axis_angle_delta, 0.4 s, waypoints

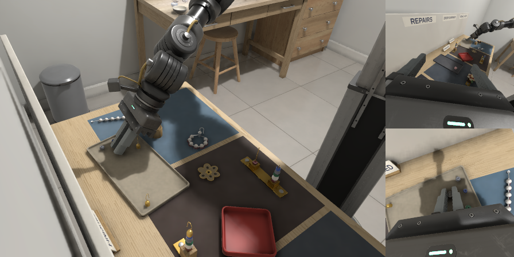R 558 -440 21, 58 -21 -79, -35 -94 0, 12. L 604 259 214, 24 -94 -24, -97 -23 -7, 110. Base. Camera 842 -10 507, -61 -46 -65, -63 77 4

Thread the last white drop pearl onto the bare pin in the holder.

right position: -0.1 0.2 3.0; gripper: 0.0
left position: 0.0 0.0 -0.1
base: 0.0 0.0 0.0
